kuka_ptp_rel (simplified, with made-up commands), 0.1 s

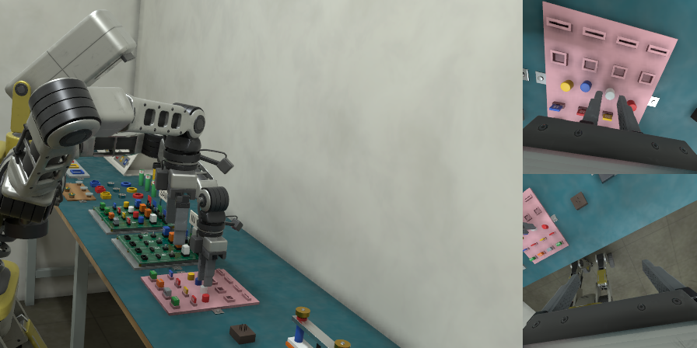R joints -14 131 34 123 -49 81 -133, 322 -243 284, 0 0 -100, 0 -100 0, 110. L joints 93 19 -109 88 -87 72 -98, 457 55 45, 0 0 -100, 23 -97 0, 28. Torso joints 379. Base. Camera 133 -1406 695, 28 93 -24, 96 -26 12

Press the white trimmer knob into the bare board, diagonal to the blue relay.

L: PTP_REL {A1 -0.26, A2 -0.07, A3 -0.14, A4 -0.12, A5 -0.21, A6 -0.23, A7 0.01}
